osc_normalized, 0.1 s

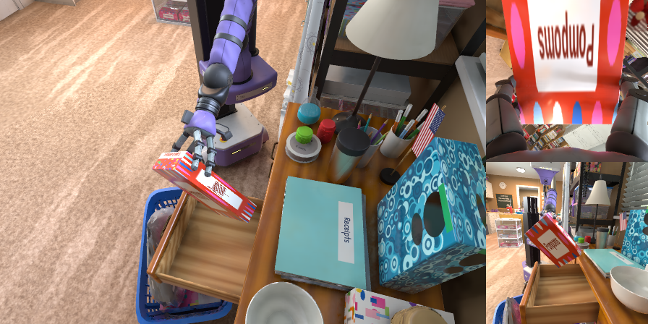R 621 -446 900, 60 -69 -40, 72 26 64, 126, tips 18 -79 143, 18 79 142, -18 81 140, -18 -79 141. Camera 1021 -515 1444, -51 29 -81, 50 86 -1

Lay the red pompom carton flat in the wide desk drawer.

[-0.018, -0.013, -0.032, 0.117, -0.094, -0.077, -1.00, 0.000, 0.000, 0.000, 0.000, 0.000, 0.000, 0.000, 0.000, 0.000, 0.000, 0.000, 0.000]
